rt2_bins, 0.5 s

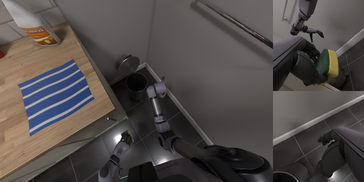R 461 -282 505, 53 17 -83, -54 -69 -49, 96, tips 15 -12 123, 26 104 125, 5 106 125, -16 106 122, -40 102 103. L 150 78 498, 51 -24 -83, -40 78 -47, 40, tips 15 -18 125, 23 -73 126, 5 -73 126, -12 -64 122, -32 -65 109. Base. Camera 215 -15 1272, 35 -10 -93, -27 -96 0

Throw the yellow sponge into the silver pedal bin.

0 128 128 128 128 128 128 0 128 128 128 128 128 128 128 128 128 128 128 128 128 128 128 128 128 128 128 128 128 189 128 128 128 128 128 128 128 128 128 128 128 128 128 128 128 101 41 85
